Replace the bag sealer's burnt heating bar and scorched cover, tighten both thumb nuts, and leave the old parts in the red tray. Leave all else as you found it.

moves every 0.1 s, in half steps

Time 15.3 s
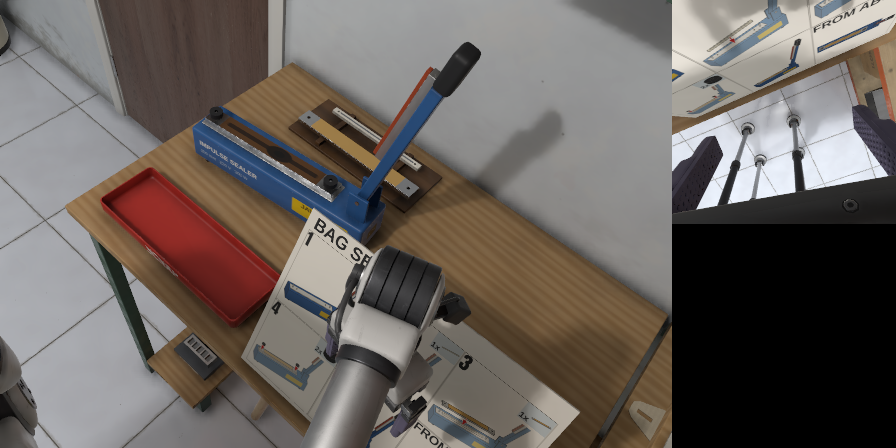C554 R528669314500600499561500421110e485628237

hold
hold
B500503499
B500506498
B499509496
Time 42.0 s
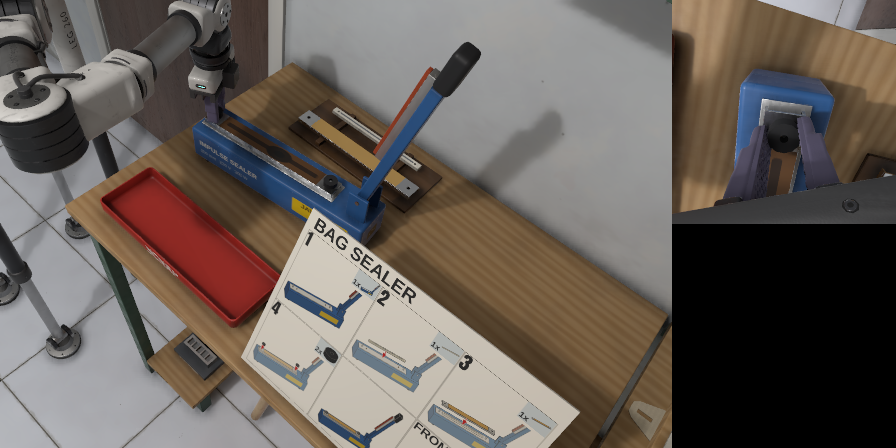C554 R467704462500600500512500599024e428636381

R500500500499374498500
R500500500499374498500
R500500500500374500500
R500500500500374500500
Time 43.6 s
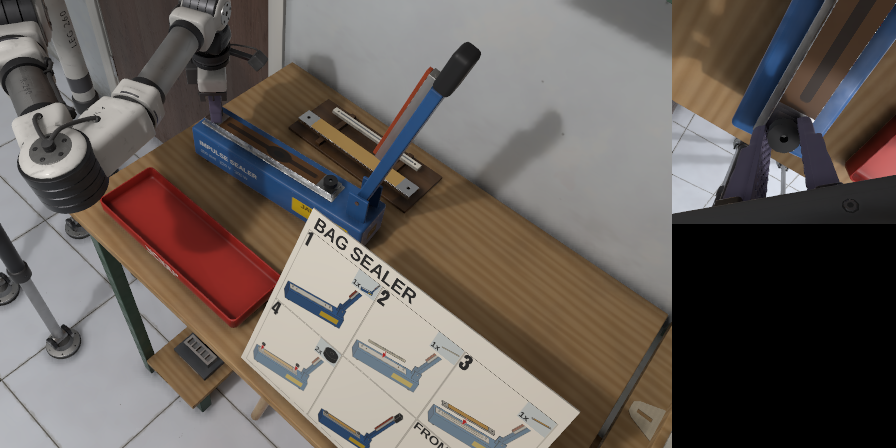C554 R467704462500600500512500401024e430654379

R500500500500374500500
R500500500500382500510
R500500500500424500500
R500500500500468500500
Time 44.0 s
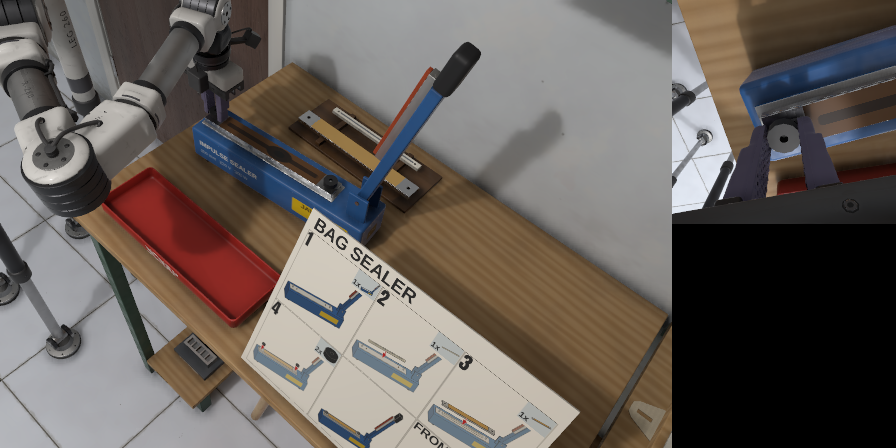C554 R467704462500600500578500437024e431656379

hold
hold
hold
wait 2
R500500500500548500500e499500498
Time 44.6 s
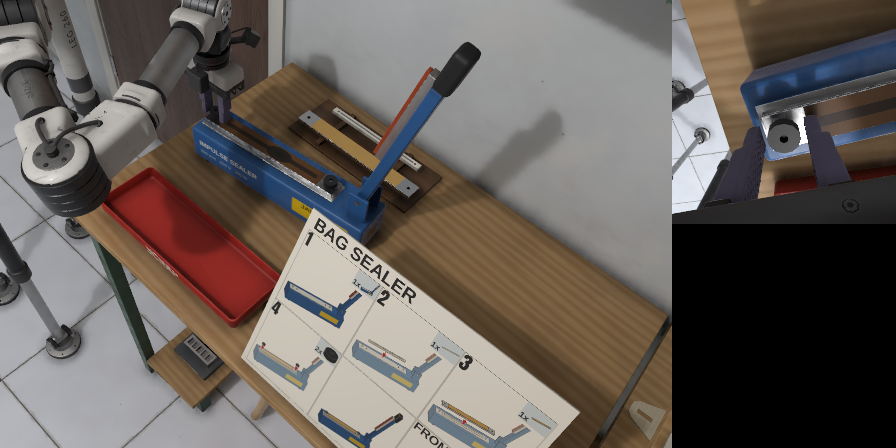C554 R467704462500600500578500438034e431656379

R500500500500596500500
R500500500500624500500
R500500500500626500500
R500500500500626500500e498488499
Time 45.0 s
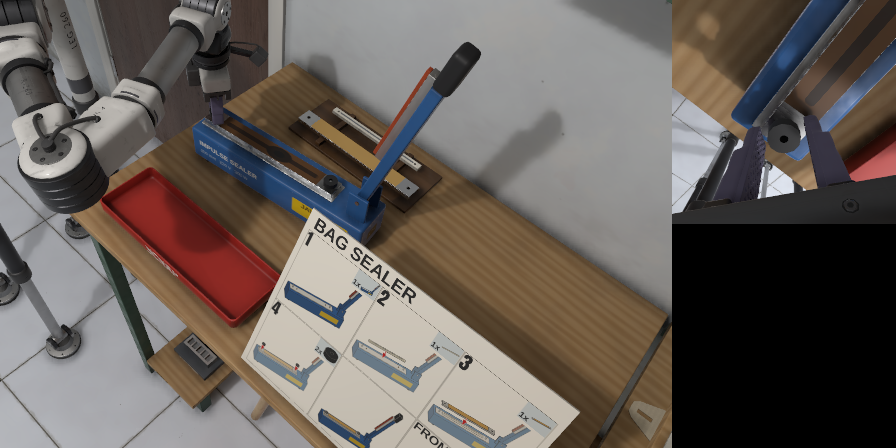C554 R467704462500600500526500404034e430653379

R500500500500626500500
R500500500500626500500
R500500500500626500500
R500500500502626499500
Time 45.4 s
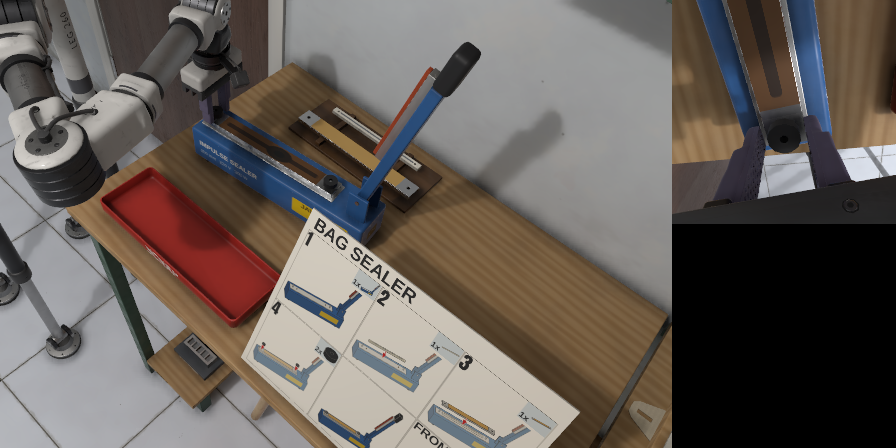C554 R467704462500600499443499418034e430650379

R500500500502626499500
R500500500502626501500e496486501
R500500500501626502500
R500500500500626500500
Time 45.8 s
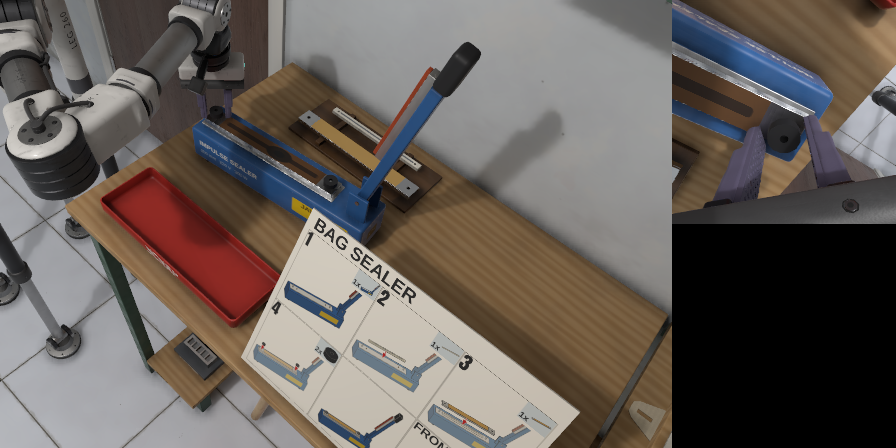C554 R467704462500600500400500502034e429646379

R500500500500624500500
R500500500500624500500e496480499
R500500500501626502500
R500500500500626500500
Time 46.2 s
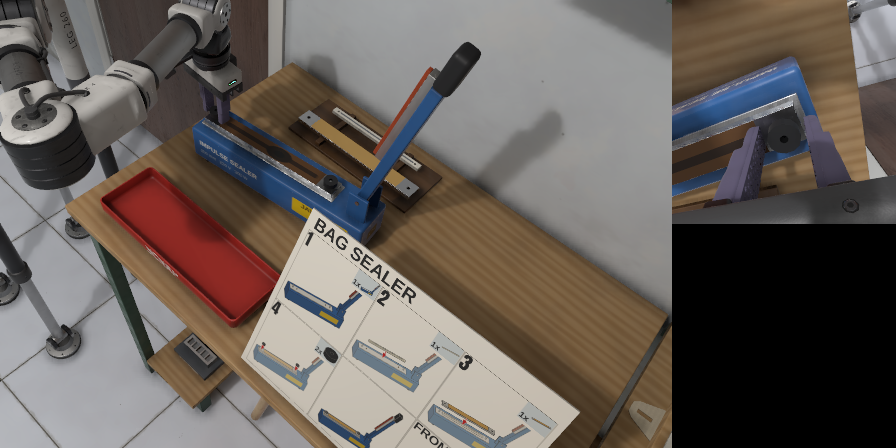C554 R467704462500600500437500578034e429641380

R500500500500626500500
R500500500500626500500
R500500500501626502500e497476503
R500500500500626500500
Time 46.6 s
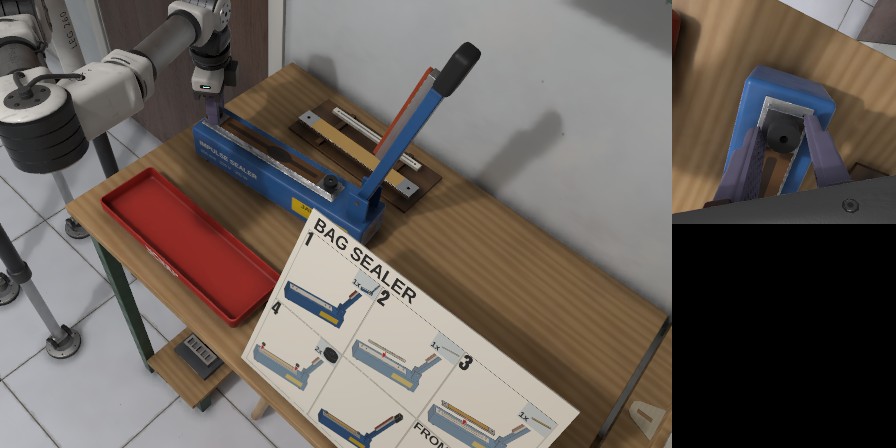C554 R467704462500600500519500598034e428635381

R500500500500626500500
R500498500500626500500
R500498500502618499466
R500500500500578500500e497486503
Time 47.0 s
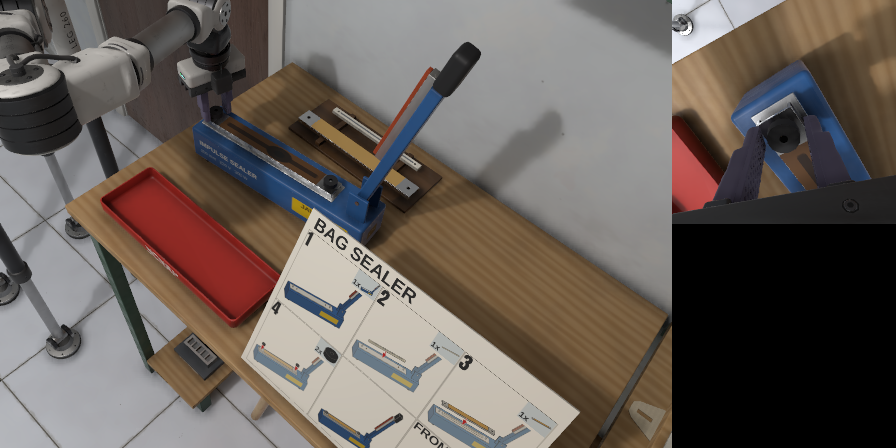C554 R467704462500600500587500550034e427629382

hold
hold
hold
hold
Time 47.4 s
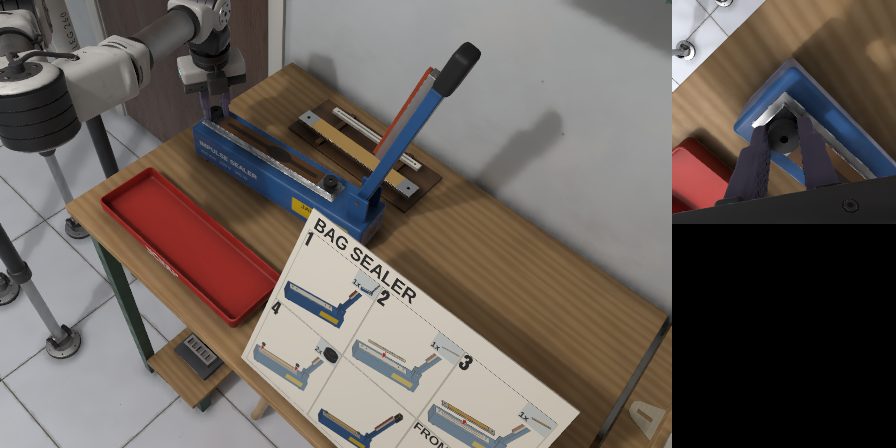C554 R467704462500600500593500537023e427629382

R500500500500492500500
R500500500500452500500
R500500500500406500500
R500500500500380500500
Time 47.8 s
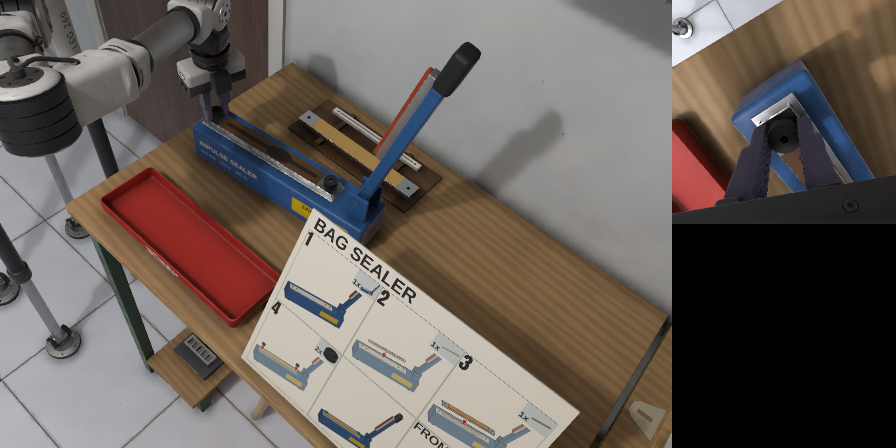C554 R467704462500600500577500564023e427631382

R500500500500376500500
R500500500500374500500
R500500500500374500500
R500500500499374498500
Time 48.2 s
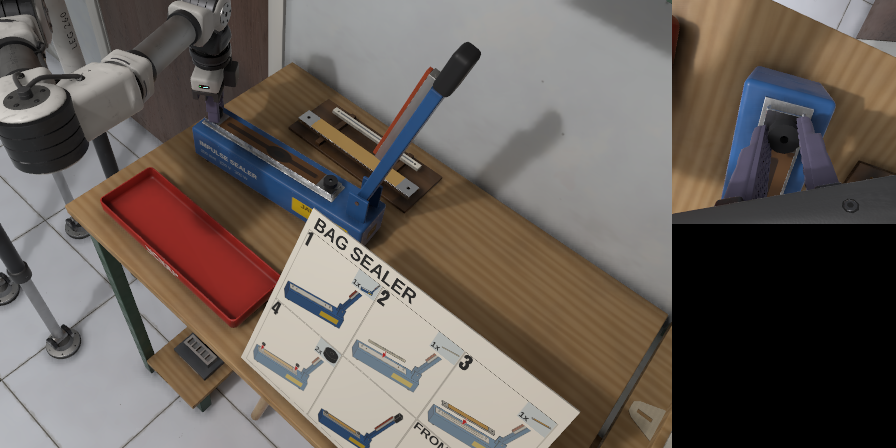C554 R467704462500600500501500600023e428636380

R500500500499374498500e505534495
R500500500500374500500
R500500500500374500500
R500500500500374500500
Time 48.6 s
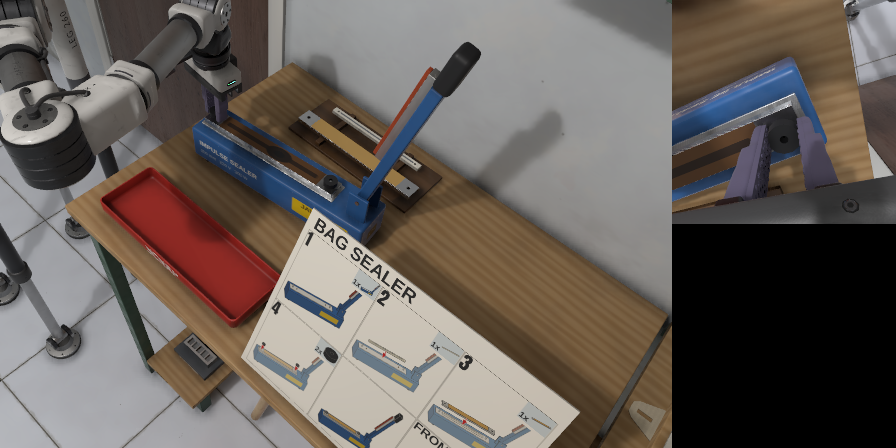C554 R467704462500600500424500565023e429642380

R500500500500374500500
R500500500499374498500
R500500500499374498500
R500500500500374500500e504528499
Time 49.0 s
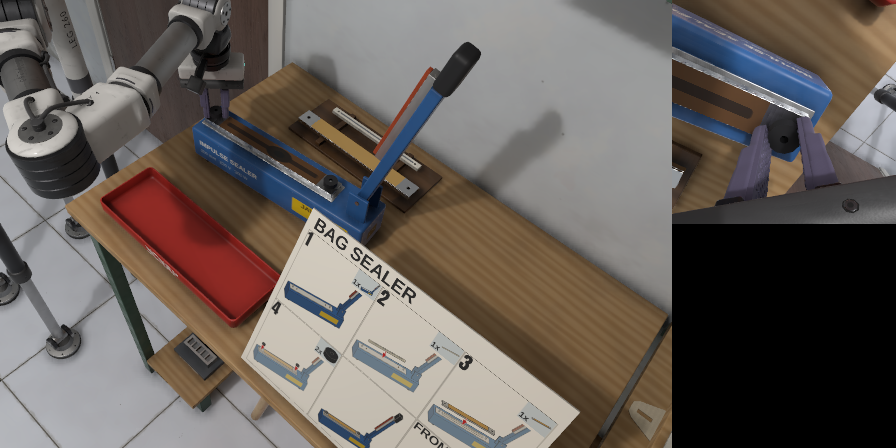C554 R467704462500600500401500484023e429646379

R500500500500374500500
R500500500502374499500
R500500500502374499500
R500500500500374500500
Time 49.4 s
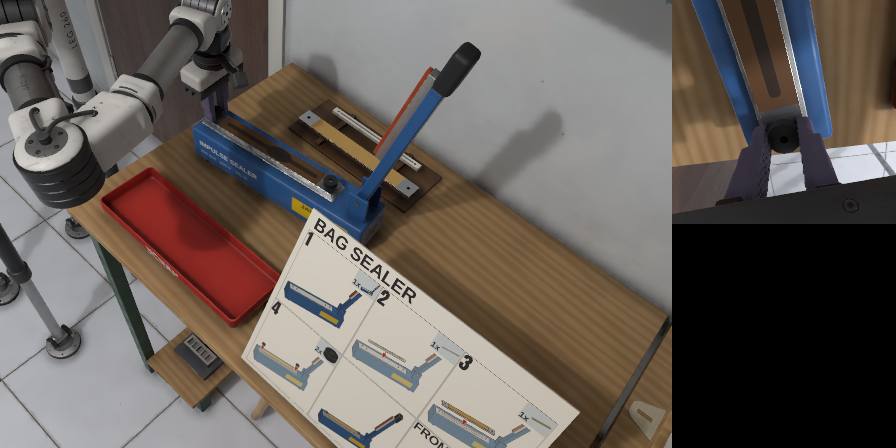C554 R467704462500600500449500414023e430651379

R500500500499374498500
R500500500502374499500
R500500500500374500500e501524498
R500500500500374500500
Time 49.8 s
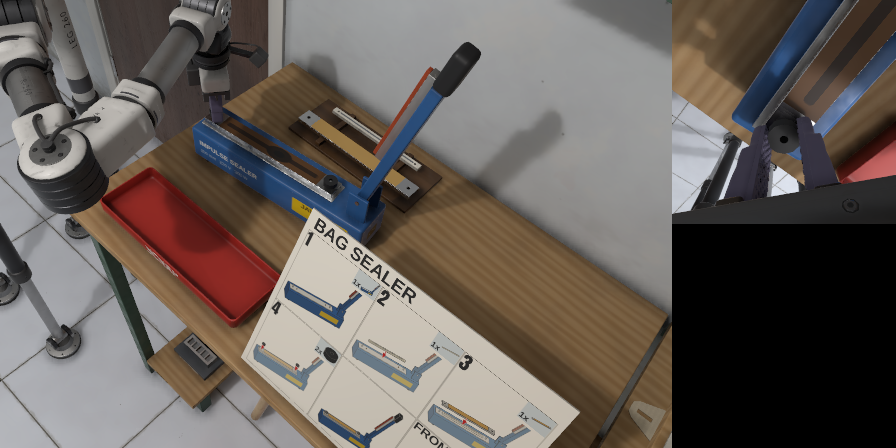C554 R467704462500600500533500406023e431655379

R500500500500382500511
R500500500500424500500
R500500500500468500500
hold
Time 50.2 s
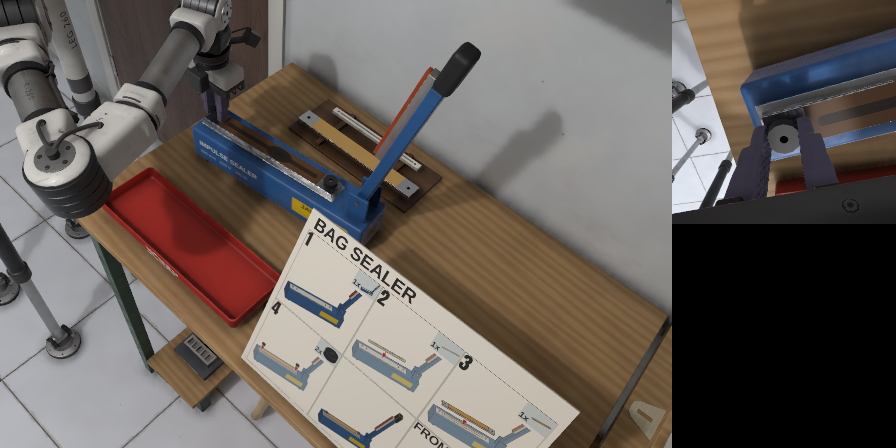C554 R467704462500600500578500438023e431657379

hold
hold
R498500501500508500500
R500500500500548500500
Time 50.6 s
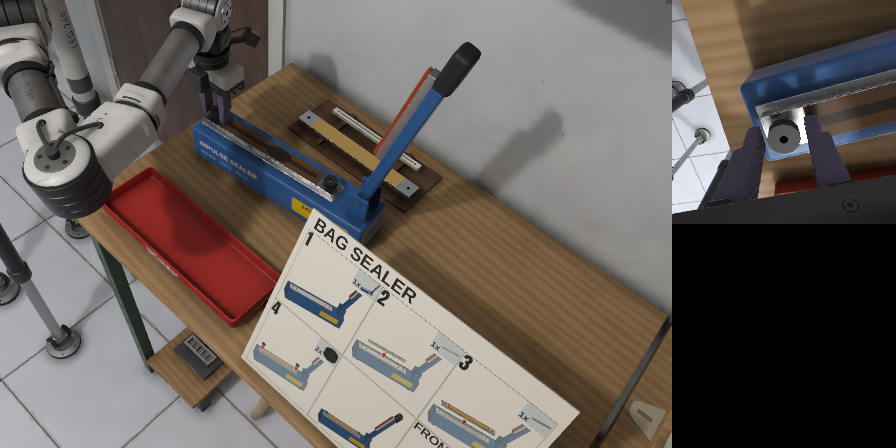C554 R467704462500600500578500437034e431657379

R500500500500594500500
R500500500500620500500
R500500500500624500500e498486499
R500500500500626500500
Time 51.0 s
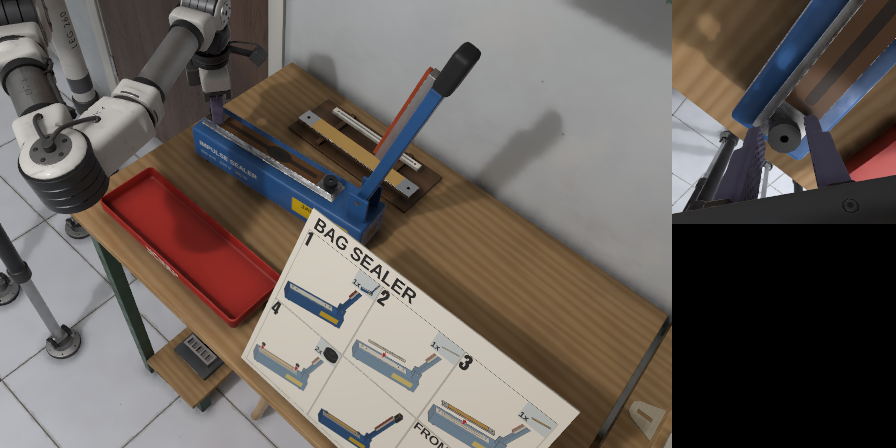C554 R467704462500600500516500401034e431654379

R500500500500626500500
R500500500500626500500
R500500500502626499500
R500500500502626499500e496486501
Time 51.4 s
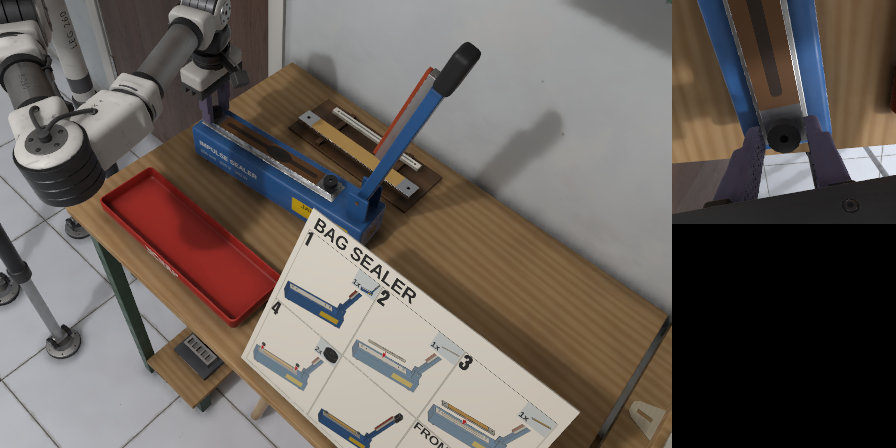C554 R467704462500600500434500425034e430650379

R500500500501626502500
R500500500501626502500
R500498500500626500500
R500498500500626500500e496482499
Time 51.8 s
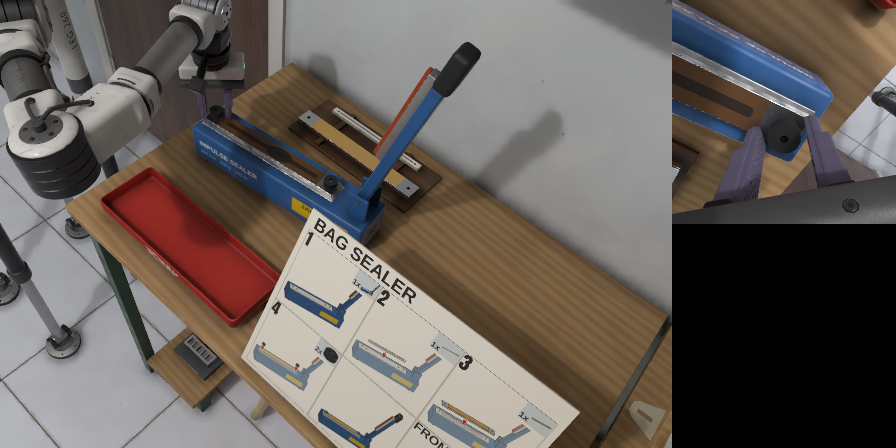C554 R467704462500600500400500502034e429645379

R500500500500626500500
R500500500500626500500
R500500500500624500500
R500500500500624500500
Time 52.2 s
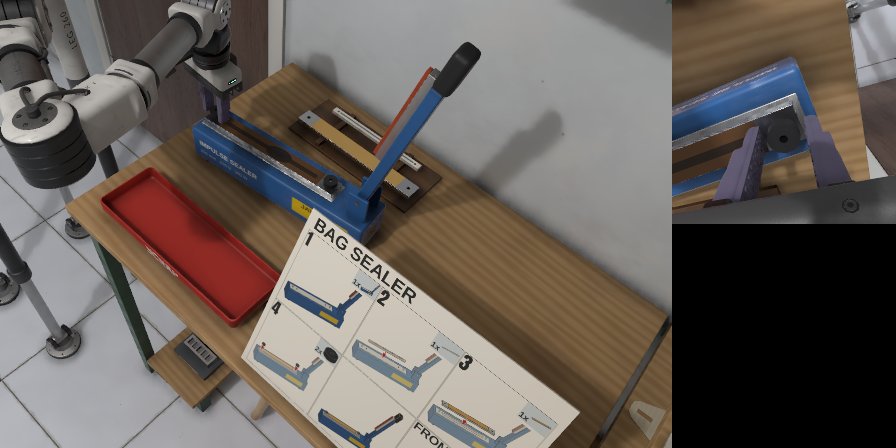C554 R467704462500600500437500578034e429641380

R500500500500626500500
R500500500500626500500e497478503
R500500500502626499500
R500500500502626499500
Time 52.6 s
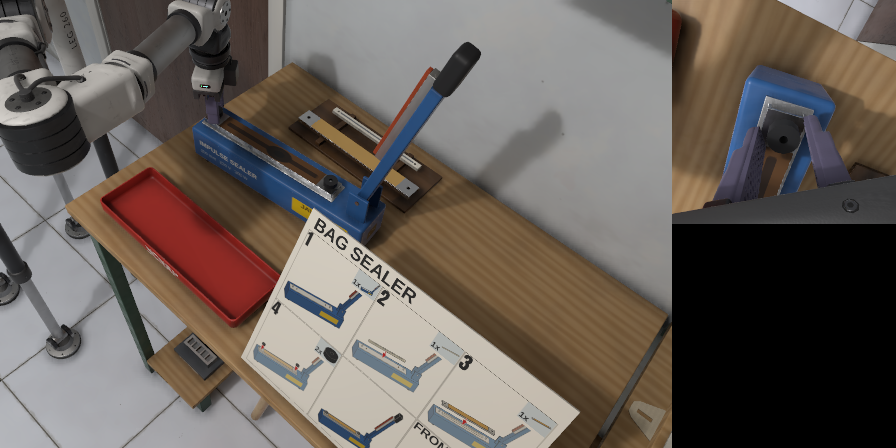C554 R467704462500600500519500598034e428636380

R500500500501626502500
R500500500501626502500
R502500499500618500466
R499500498500578500500
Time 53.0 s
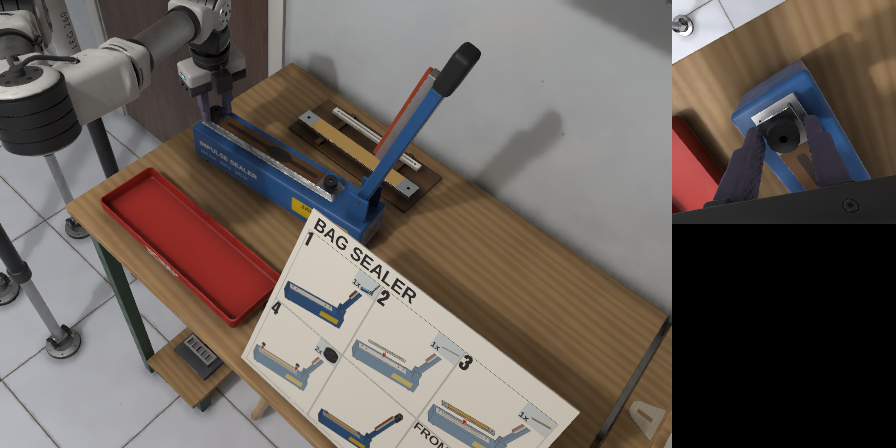C554 R467704462500600500587500550034e427629382

R500500500
R500500500e501508498
hold
hold
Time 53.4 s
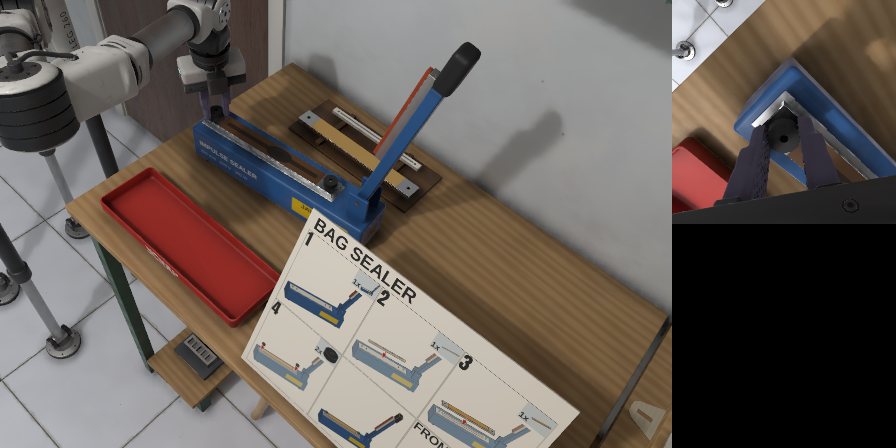C554 R467704462500600500593500537025e427629382

R500500500500500500500
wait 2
R500500500500452500500
R500500500500402500500
R500500500500374500500
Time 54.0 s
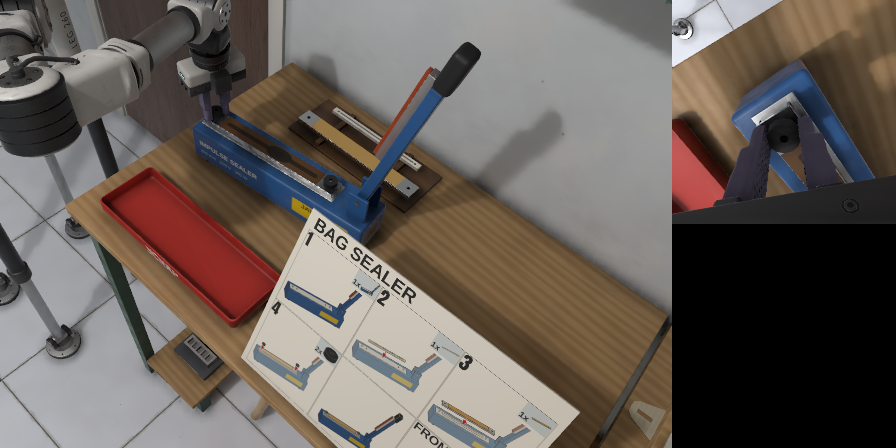C554 R467704462500600500577500564025e427631381

R500500500500374500500
R500500500500374500500
R500500500499374498500e505536495
R500500500499372498500
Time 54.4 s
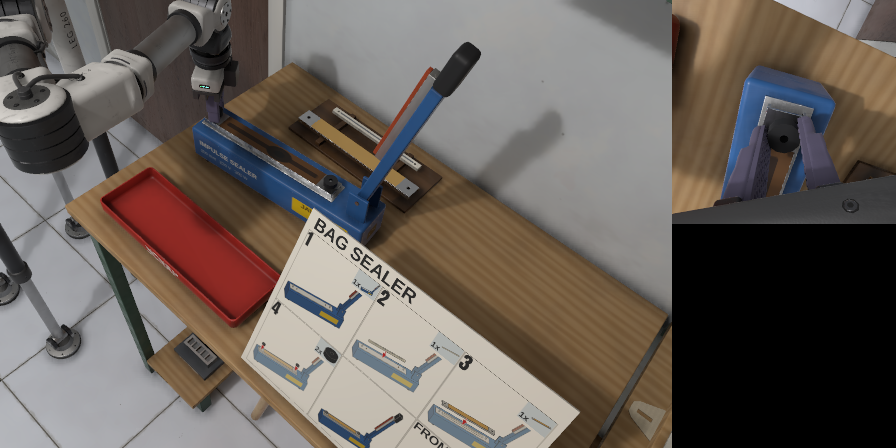C554 R467704462500600500500500600025e428637380

R500500500499372498500
R500500500499372498500
R500500500499374498500
R500500500499374498500
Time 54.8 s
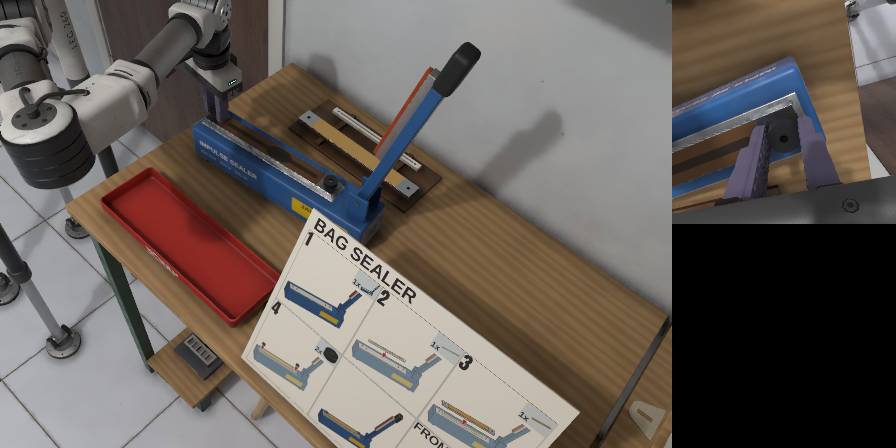C554 R467704462500600500423500564025e429642380

R500500500499372498500e504526499
R500500500499372498500
R500500500499372498500
R500500500499374498500
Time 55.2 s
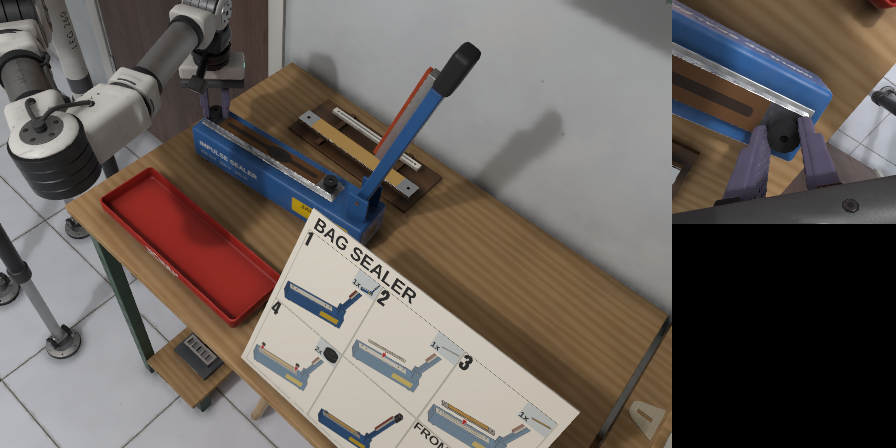C554 R467704462499600500402499481025e430647379

R500500500501374498500
R500498500501372498500e499526498
R500498500501372498500
R500498500501374498500
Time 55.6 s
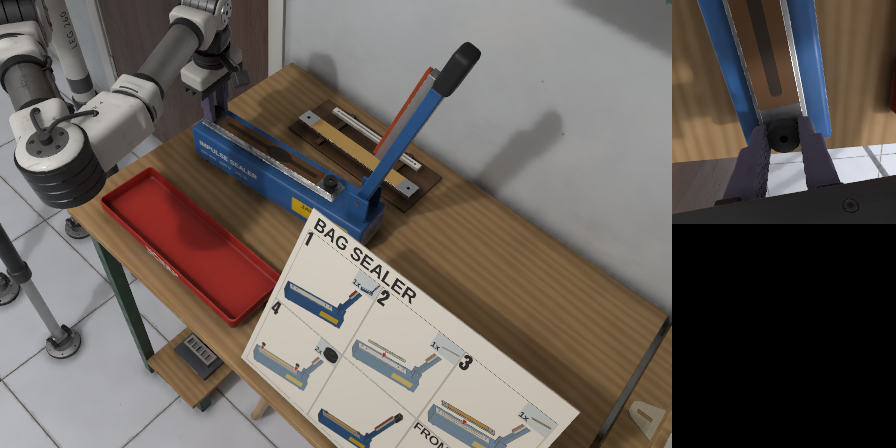C554 R467704462500600500452499412025e430651379

R500496500501374498500
R500496500502372499500
R500494500502380499500e502520501
R500494500500422500500
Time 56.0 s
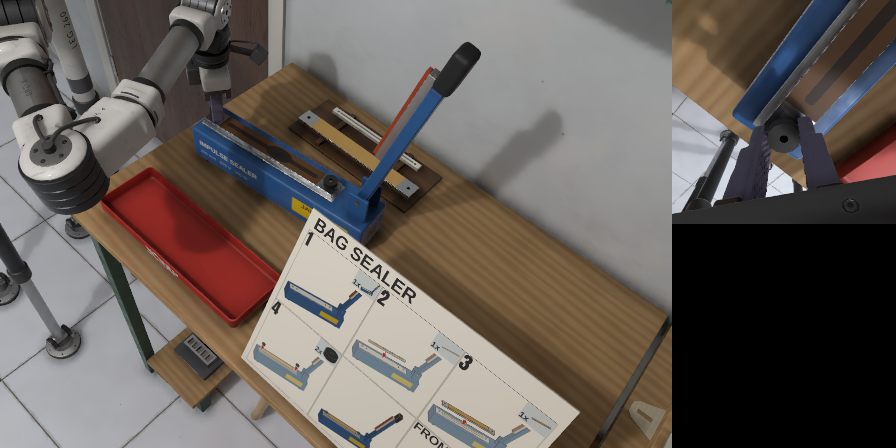C554 R467703462500600500536500407025e430655379

R500500500500468500500
hold
R500500500500500500500
hold
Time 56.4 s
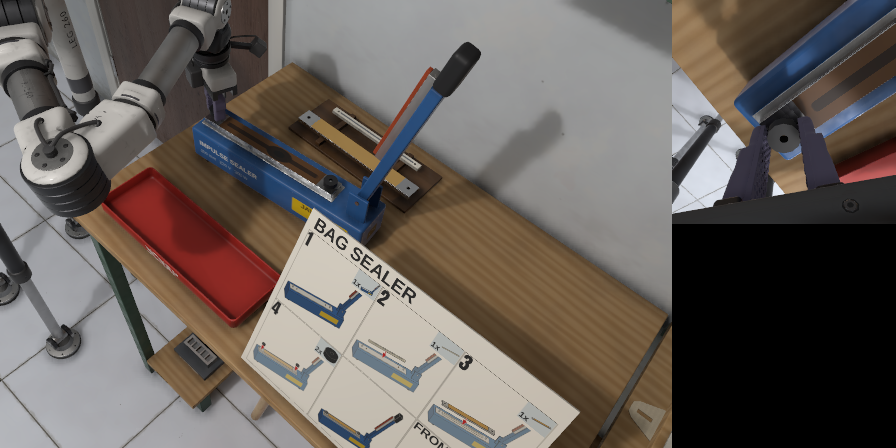C554 R467703462500600500549500413025e431656379

R500494500
R500486500
R503474503500504500500
R506466509500512500500
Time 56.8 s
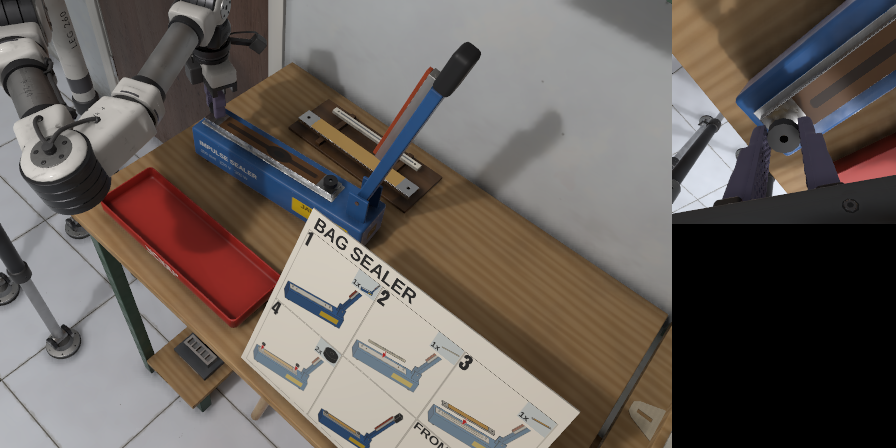C554 R467701462500600500548500412025e431654380

R515476517500528500500
R526496528500548500500
R537518540500566500500
R543532547500576500500
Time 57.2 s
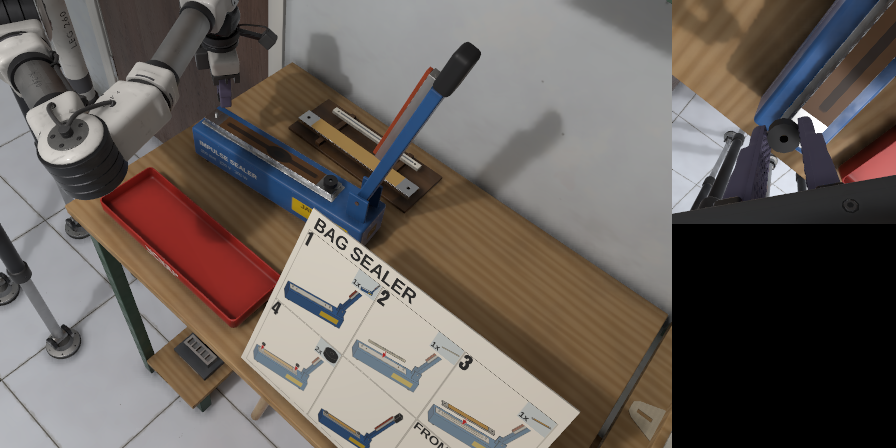C554 R472699467500600500520500402025e438650384

R543540547500580500500
R543542547502580499500e549510537
R543544545502580499500e547518539
R540548543500582500500e545520538
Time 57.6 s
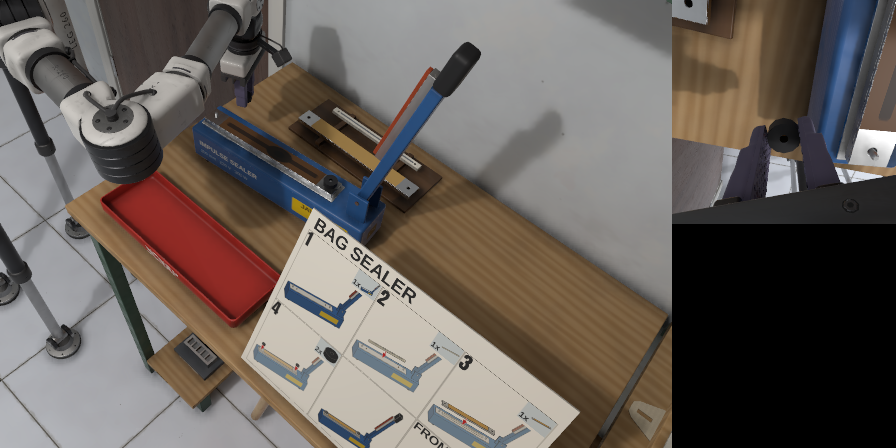C554 R481707476499600500465500406025e449651392

R537550538499578498500e541520539
R534552535499572498500
R527550526502558499500
R517550516502538499500
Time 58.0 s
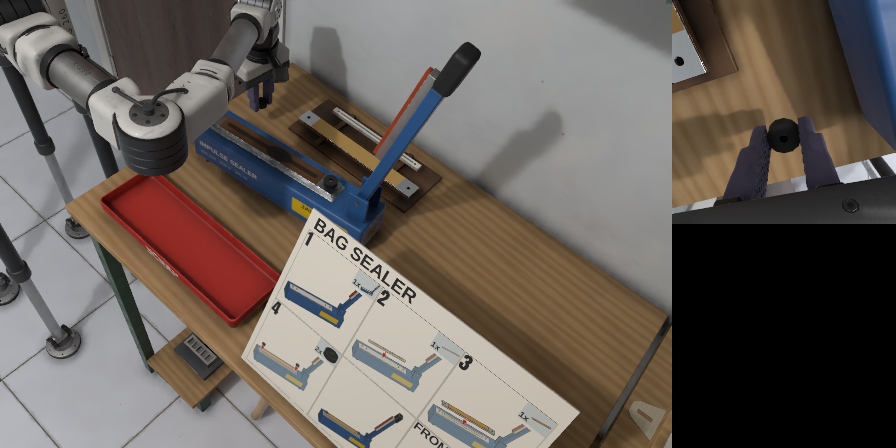C554 R488718484500600500425499434025e456656399

R508546508500518500500
R503542503499506498500
R501536502
R499528498
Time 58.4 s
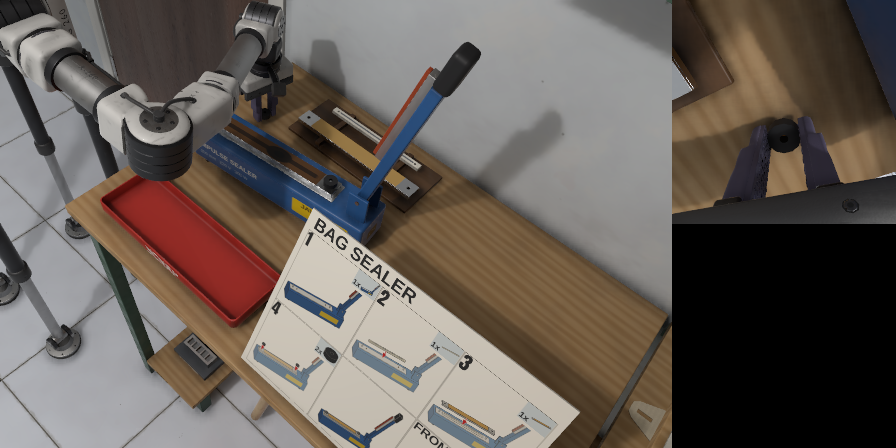C554 R489726485500600500419500441025e457660400

R500518500
R500512500
hold
R500502500
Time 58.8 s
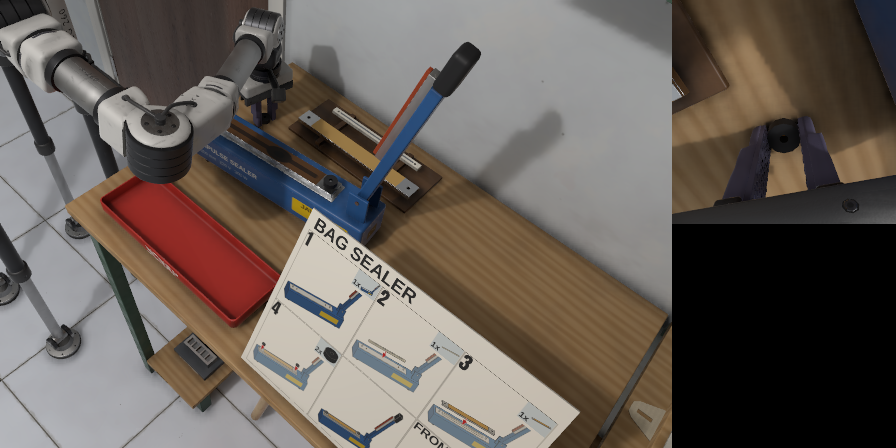C554 R489729485500600500419500441025e457661400

hold
hold
R500502500500500500513
hold
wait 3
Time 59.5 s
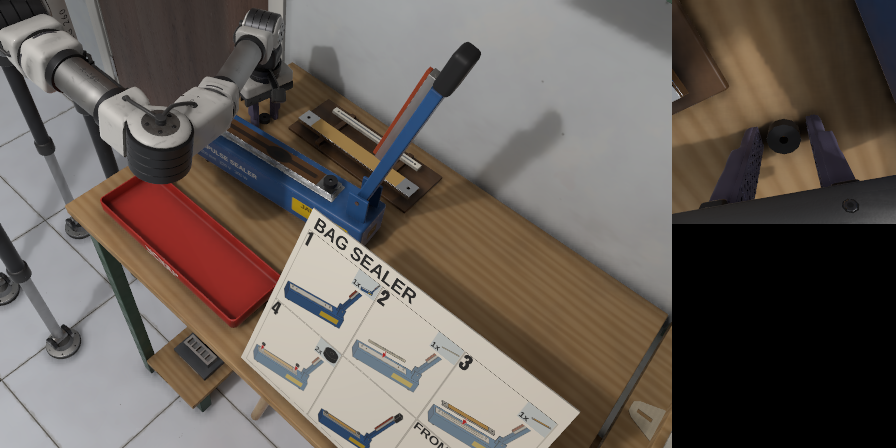C554 R489729485500600500419500441038e457661400

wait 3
R500488500
R499474498500502500500
R506454490500506500500
R515440478500516500508
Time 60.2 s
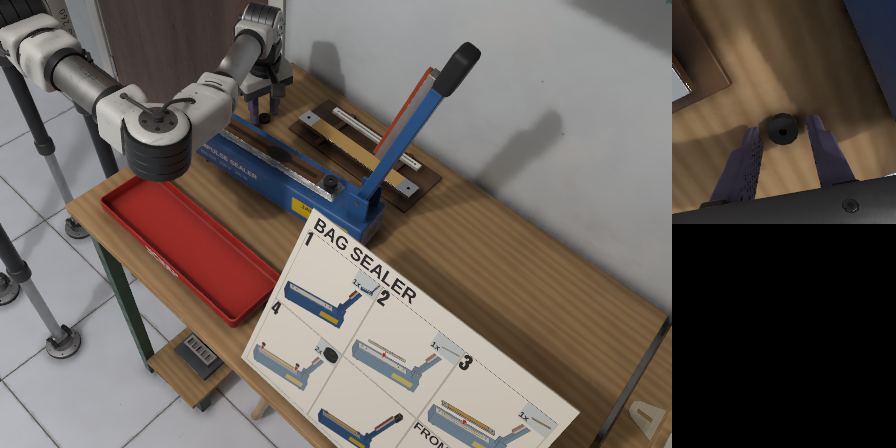C554 R489724484500600500419500442038e456659399

R534434450500532500500
R552438422501550502500
R563444401501562502500
R567448392500568500500
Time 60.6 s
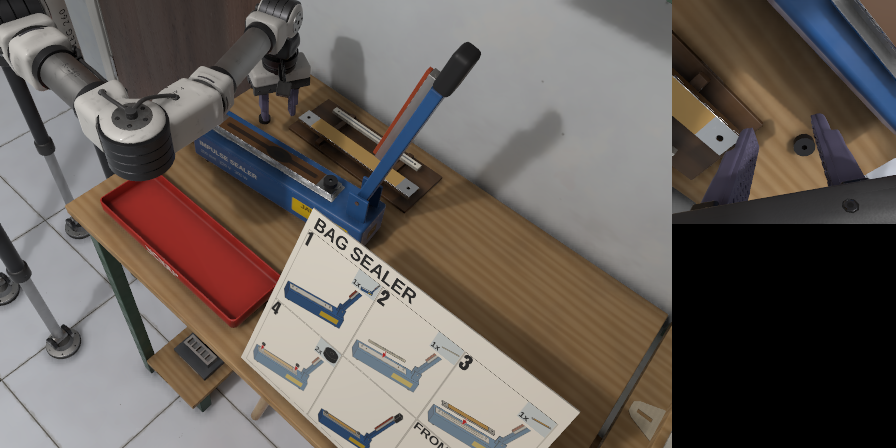C554 R498712470500600500405500470046e450652393

R565452386499570498500e460482467
R564454382500572500500
R560458381500572500500
R558460380500572500500
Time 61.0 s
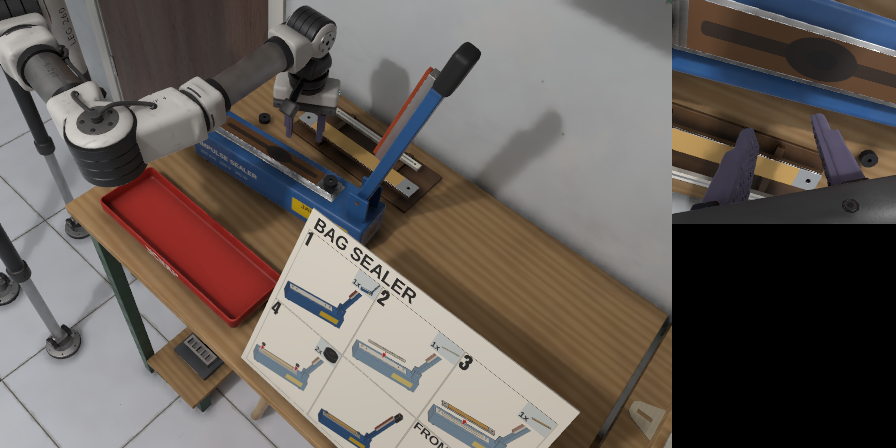C554 R511703447500600501402500519046e443648387

R552460381498570501500
R547464387498566501500
R535472412499550498500
R524482442499532498500
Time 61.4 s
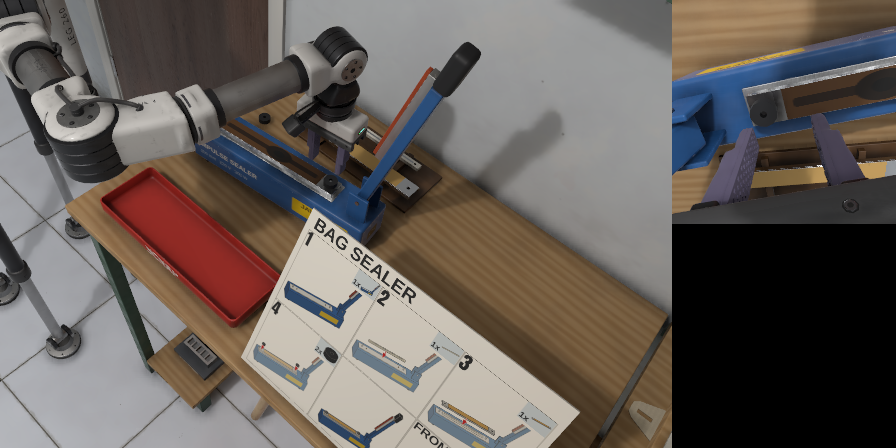C554 R520695425500600500420499559046e439644385

R512492474499516498500
hold
hold
R500500500
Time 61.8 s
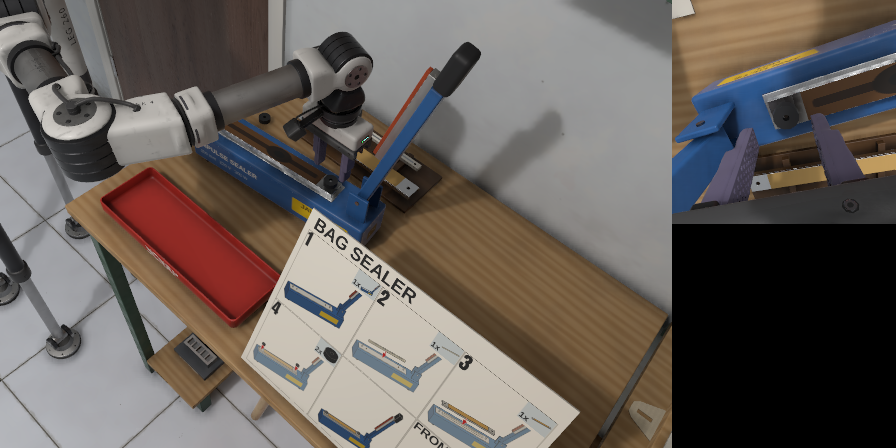C554 R522694422500600500424500565046e439644385

hold
R500504500498502501500e501506502
R501510502500508500500e502514501
R501520504500514500500e502512501
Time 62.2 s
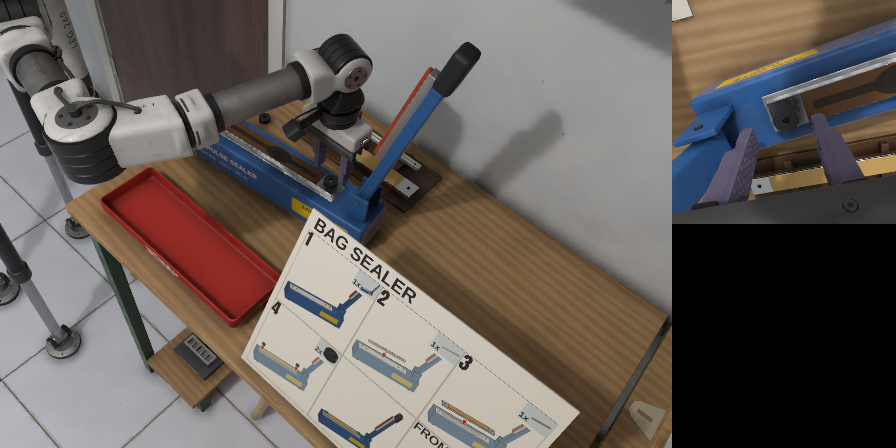C554 R522696422500600500426500568046e439645385

R501530504500522500500e502512499
R499540504500522500500
R501540504500518500500
R501532502
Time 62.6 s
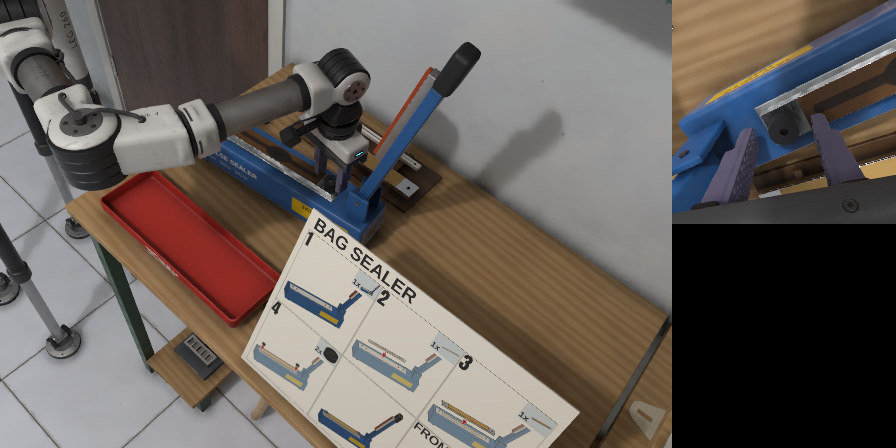C554 R522703423500600500436500577046e439648385

R500520500
R500510500
hold
hold
R500500500500502500460
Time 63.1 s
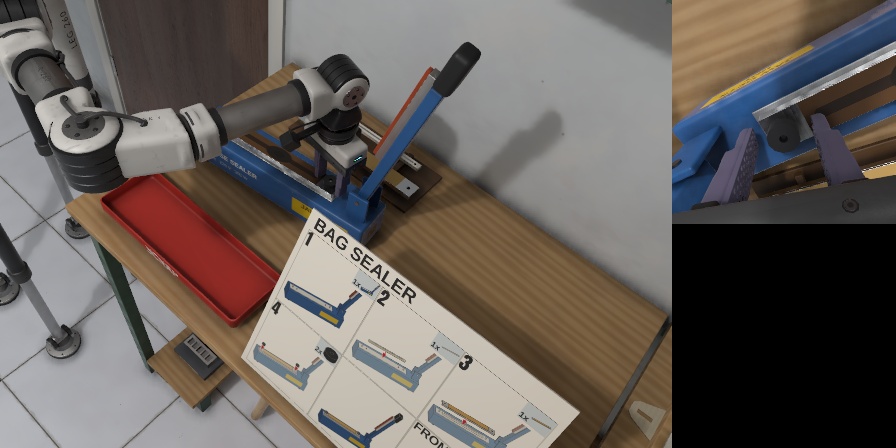C554 R522705423500600500436500577046e439649385

R500500500500502500460
R500500500500500500460
R500500500500498500460
hold
